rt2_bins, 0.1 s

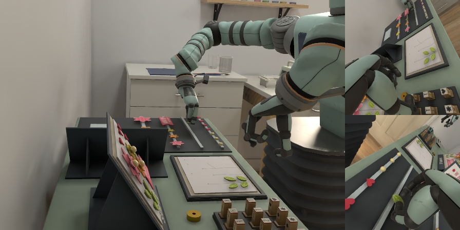R 414 -150 832, 0 -1 -100, 0 100 -1, 4, tips 14 27 90, 15 49 92, 6 37 56. L 398 360 935, 0 0 -100, -47 88 0, 25, tips 13 -13 91, 13 -65 92, 6 -36 63. Base. Camera 658 920 1152, -17 -95 -26, -99 16 5

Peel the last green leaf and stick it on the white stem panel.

0 128 128 128 128 128 128 249 128 128 129 128 129 129 128 128 128 128 128 128 128 128 128 174 128 128 128 128 128 128 128 128 128 128 128 128
